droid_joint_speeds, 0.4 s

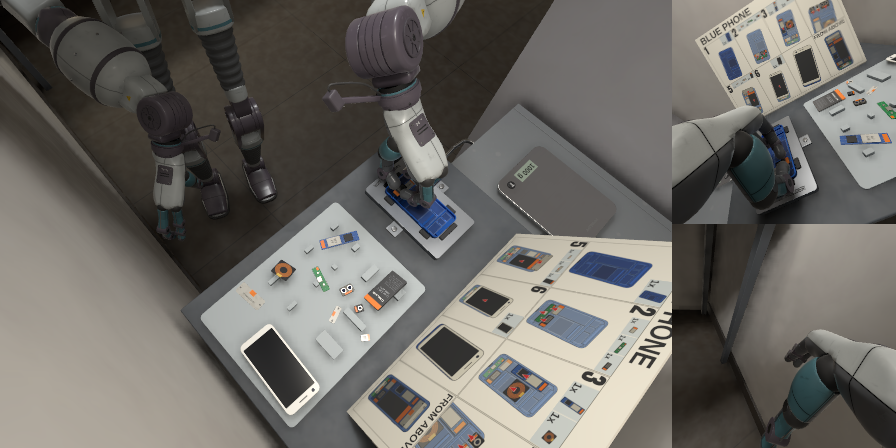R joints -12 12 -29 105 -37 -67 78, 337 -121 573, 0 1 -100, 82 -57 0, 119, tips 21 -14 152, 30 130 154, 6 130 155. L joints 30 51 -40 119 16 -79 74, 595 281 868, 5 -6 -100, -91 -40 -2, 0, tips 25 -44 133, 27 -71 135, 9 -56 79. Torso joints 549. Base. Camera 832 25 1482, -33 19 -93, 38 92 5

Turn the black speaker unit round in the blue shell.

[0.00, 0.00, 0.00, 0.00, 0.00, 0.00, 0.00, 0.00, 0.000, 0.000, 0.000, 0.000, 0.000, 0.000, 0.000, 0.000, 0.000, -0.02, 0.01, -0.01, -0.03, 0.00, 0.08, -0.05, 1.00, 0.000, 0.000, 0.000, 0.000, 0.000, 0.000, 0.000, 0.000, 0.000, 0.000, 0.000, 0.000, 0.000]
